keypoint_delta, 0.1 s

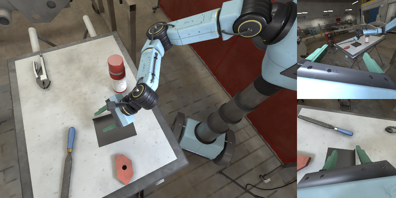R -140 599 220, -75 63 -19, -49 -34 80, 58. L 529 378 1, -99 7 15, 17 37 92, 110. Camera 1714, 5 88 47, 100 -6 0

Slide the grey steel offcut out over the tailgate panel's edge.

R484506495503493482505511505 L500500500
